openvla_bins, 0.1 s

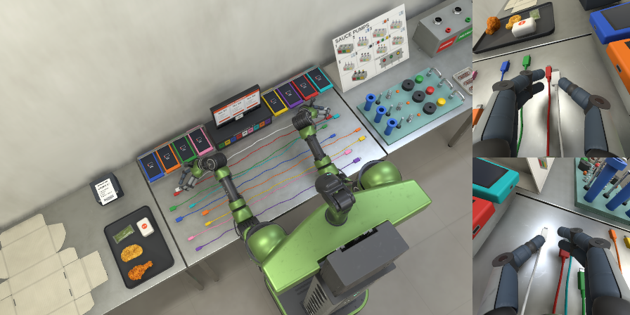R 446 -243 2086, 81 -18 56, 57 47 -67, 20, tips 0 -19 145, 12 18 146, -12 18 146. L -259 131 1981, -65 70 31, -35 -63 69, 21, tips 0 20 146, 12 -18 147, -12 -18 147. Base. Camera 2608, -10 -43 -90

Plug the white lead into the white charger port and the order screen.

127 126 128 131 132 137 41 128 128 128 128 128 128 128 128 128 127 127 128 129 124 121 42 128 128 128 128 128 128 128 128 128 128 128 128
